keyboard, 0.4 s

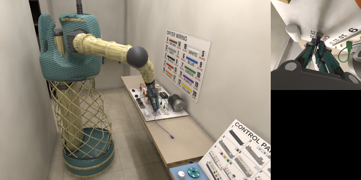R 177 678 1083, 21 64 -74, 96 -1 26, 11. Base. Camera 1589, 2 45 90, 100 -3 0

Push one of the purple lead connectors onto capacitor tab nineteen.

> d1 r8 w1 x9
